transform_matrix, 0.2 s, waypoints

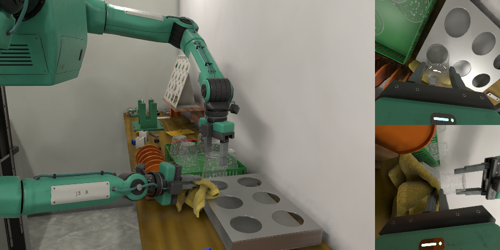R 462 4 80, 87 45 -17, 15 8 99, 8. L 526 35 138, 0 0 -100, 48 -87 0, 59. Base. Camera 347 -817 452, 11 97 -23, 99 -11 0
right matrix: -0.461 0.151 0.875 0.462 0.888 0.084 0.453 0.004 -0.005 0.985 -0.172 0.080; gripper: 0.008
left matrix: 0.875 0.485 0.003 0.526 0.485 -0.875 -0.004 0.035 0.001 0.005 -1.000 0.138; gripper: 0.059
base: 0.000 0.000 0.000

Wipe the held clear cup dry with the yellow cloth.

right matrix: -0.461 0.154 0.874 0.468 0.888 0.081 0.454 0.003 -0.001 0.985 -0.174 0.094; gripper: 0.005
left matrix: 0.873 0.488 0.000 0.526 0.488 -0.873 -0.004 0.036 -0.002 0.004 -1.000 0.137; gripper: 0.057
